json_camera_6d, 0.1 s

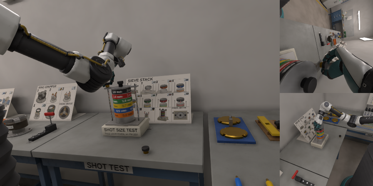R -178 -54 985, 2 73 68, -98 13 -11, 22, tips 15 28 124, 25 65 126, 6 65 125, -10 40 59, -21 40 53. Base. Camera 367, -11 -98 -17
{"arm": {"position": [-0.178, -0.054, 0.985], "rotation": [0.174, 0.669, -0.723, -0.985, 0.135, -0.112], "gripper": 0.022, "thumb": [0.015, 0.028, 0.124], "index": [0.025, 0.065, 0.126], "middle": [0.006, 0.065, 0.125], "ring": [-0.010, 0.040, 0.059], "little": [-0.021, 0.040, 0.053]}, "base": [0.000, 0.000, 0.000]}

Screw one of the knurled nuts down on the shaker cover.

{"arm": {"position": [-0.178, -0.054, 0.983], "rotation": [-0.135, 0.700, -0.701, -0.965, 0.069, 0.255], "gripper": 0.007, "thumb": [0.018, 0.053, 0.115], "index": [0.022, 0.050, 0.121], "middle": [0.005, 0.053, 0.120], "ring": [-0.010, 0.041, 0.058], "little": [-0.021, 0.041, 0.051]}, "base": [0.000, 0.000, 0.000]}
